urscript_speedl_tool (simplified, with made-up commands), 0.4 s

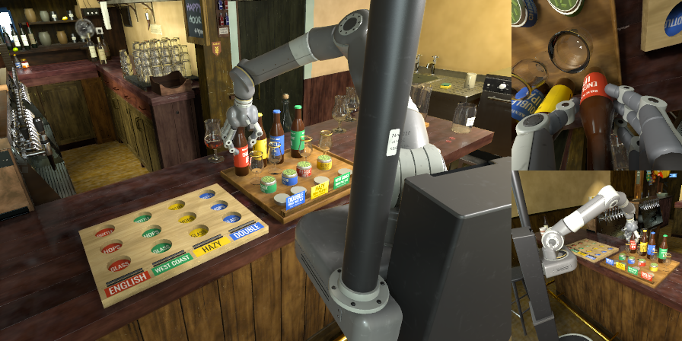R -78 489 1170, -13 96 24, -95 -5 -30, 50, tips 0 -38 175, 30 22 178, 0 36 178, -30 22 178. Base. Camera 622, -2 46 89, 100 4 0

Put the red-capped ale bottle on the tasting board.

speedl(in_tool([-0.013, 0.035, -0.095, -0.01, 0.01, -0.04]), a=5)
rq_move(195)
set_thumb([0.000, 0.000, 0.000])
set_index([0.000, 0.000, 0.000])
set_middle([0.000, 0.000, 0.000])
set_ring([0.000, 0.000, 0.000])
set_base([0.000, 0.000, 0.000])
